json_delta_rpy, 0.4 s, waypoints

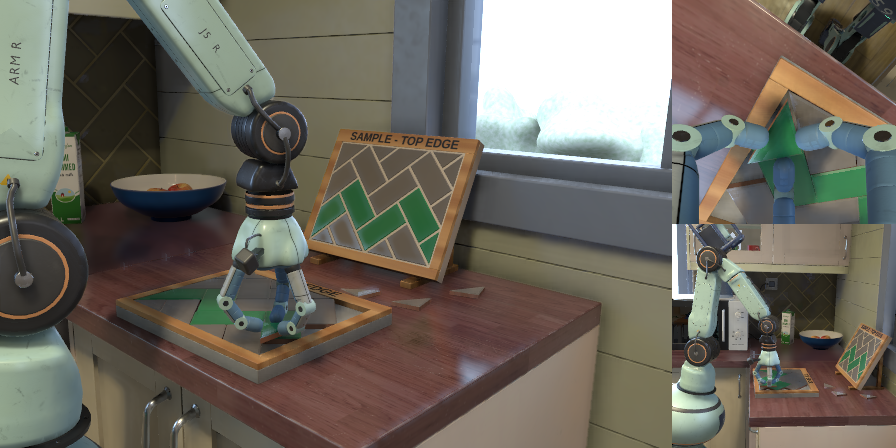R 241 -70 47, 0 0 -100, -3 100 0, 25, tips 0 -22 133, 17 9 133, -16 9 132. Base. Camera -265 -651 359, 71 66 -22, 68 -73 1

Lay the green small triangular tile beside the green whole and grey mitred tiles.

{"arm": {"position": {"x": -0.3, "y": -0.6, "z": -12.0}, "rotation": {"roll": -0.2, "pitch": -2.5, "yaw": 0.0}, "grip": 0.07, "thumb": {"thumb_x": 0.0, "thumb_y": 4.7, "thumb_z": -2.7}, "index": {"index_x": -3.5, "index_y": -2.9, "index_z": -2.2}, "middle": {"middle_x": 2.5, "middle_y": -3.8, "middle_z": -1.5}}, "base": {"forward": 0.0, "left": 0.1, "turn_left": 0.0}}
